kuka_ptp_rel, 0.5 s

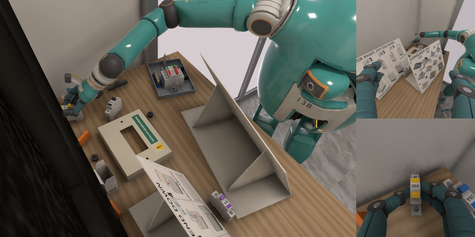R joints -6 74 12 87 -143 57 -26, 389 -762 57, 39 -59 -71, -84 -54 -1, 13, tips 0 -15 144, 12 15 146, -12 15 146. L joints 69 49 -5 93 -60 91 -123, 452 117 412, -9 -91 -40, -100 10 0, 126, tips 0 75 145, 12 -74 147, -12 -74 147. Torso joints 469. Base. Camera 797 -256 739, -60 -17 -78, -36 93 7

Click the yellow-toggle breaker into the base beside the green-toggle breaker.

R: PTP_REL {A1 -8.71, A2 3.58, A3 9.93, A4 6.46, A5 4.86, A6 3.70, A7 -0.25}
R: GRIP(0.0)
